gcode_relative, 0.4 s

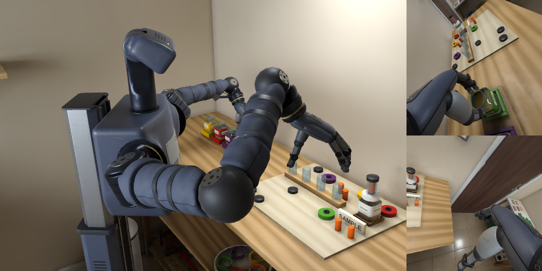R 487 -148 390, 0 0 -100, 100 0 0, 96, tips 15 -12 123, 21 106 124, 4 106 125, -13 107 122, -28 104 102. L 290 673 117, 0 0 -100, -71 70 0, 39, tips 17 -19 124, 23 -73 125, 6 -73 125, -10 -43 56, -22 -42 51. Base. Camera 360 -1087 857, -13 91 -39, 99 12 -5

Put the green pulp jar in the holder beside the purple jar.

T2 G91 G1 X0.2 Y-0.4 Z-5.1 A0.0 B0.0 C0.0 S24.3
